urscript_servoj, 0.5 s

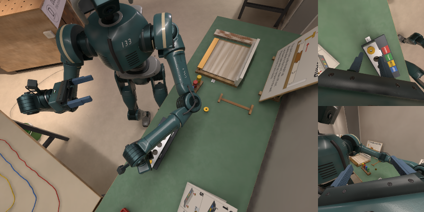R joints 41 22 -7 120 -59 84 -41, 320 -64 1249, -30 95 -7, 92 31 25, 110. L joints 66 17 -59 73 -120 104 -24, 546 103 954, 1 0 -100, -94 -34 -1, 44. Torso joints 435. Base. Camera 597 253 1663, -42 -12 -90, -1 99 -13
servoj([0.7118, 0.3896, -0.1308, 2.0965, -1.0310, 1.4646, -0.7158]) # right
rq_move(0) # right
servoj([1.1567, 0.2972, -1.0320, 1.2807, -2.0869, 1.8140, -0.4176]) # left
rq_move(153) # left
set_torso([0.435])
set_base([0.000, 0.000, 0.0000])

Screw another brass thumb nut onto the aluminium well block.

servoj([0.7120, 0.3898, -0.1308, 2.0982, -1.0312, 1.4640, -0.7145]) # right
servoj([1.1607, 0.2970, -1.0261, 1.2796, -2.0795, 1.8216, -0.4103]) # left
set_base([-0.001, -0.001, 0.0132])
